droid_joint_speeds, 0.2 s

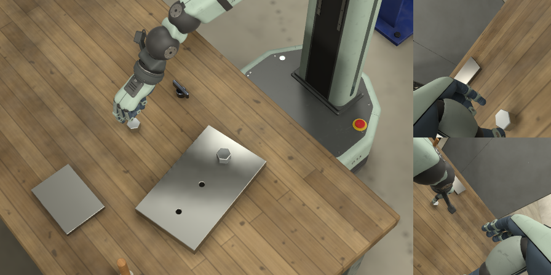R joints 156 22 69 104 75 -23 -10, 455 -93 303, 0 0 -100, 100 0 0, 81, tips 13 -10 103, 18 89 104, 3 90 105, -11 90 102. L joints 125 -15 12 68 14 -19 10, 667 48 65, 0 0 -100, -100 -1 0, 26, tips 13 -13 104, 12 -67 105, 5 -37 62, -8 -34 56. Torso joints 672. Camera 1050 820 1353, -31 -41 -86, -76 65 -3

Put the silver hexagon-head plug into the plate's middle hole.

[0.01, 0.01, 0.01, 0.01, 0.00, 0.00, 0.01, 0.00, 0.000, 0.000, 0.000, 0.000, 0.000, 0.000, 0.000, 0.000, 0.000, 0.000, 0.000, 0.000, -0.30, -0.03, -0.06, -0.09, 0.03, 0.20, 0.03, 0.80, 0.000, 0.013, 0.000, 0.000, -0.005, 0.000, -0.001, 0.000, -0.008, 0.005, 0.000, 0.000, 0.000]
